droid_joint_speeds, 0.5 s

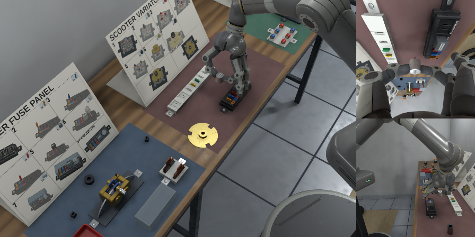R joints -34 47 -33 90 30 83 112, 604 234 87, -22 41 -89, -92 -40 5, 21, tips 0 -24 157, 30 95 176, 0 20 159, -30 99 175. Torso joints 772. Camera -200 908 1253, 50 -31 -81, -52 -85 0

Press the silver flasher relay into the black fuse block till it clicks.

[0.17, -0.11, -0.03, 0.31, -0.01, -0.11, -0.30, 0.96, 0.000, 0.000, 0.000, 0.000, 0.000, 0.000, 0.000, 0.000, 0.000, 0.000, 0.000, 0.000, 0.000]
